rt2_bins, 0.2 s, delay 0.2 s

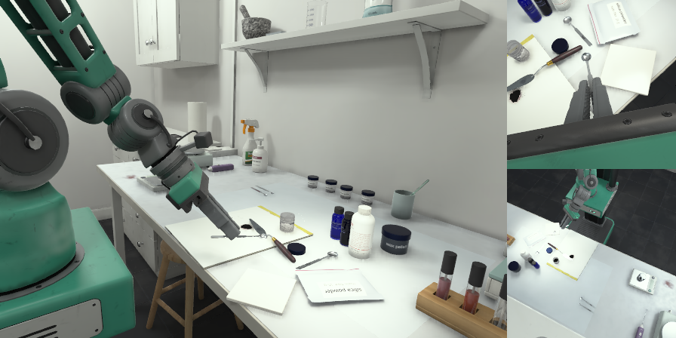R 395 -9 86, 57 -32 -76, -51 -86 -2, 8. Camera 84 -476 348, 59 77 -24, 80 -60 4

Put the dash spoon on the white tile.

0 127 108 114 126 127 128 255
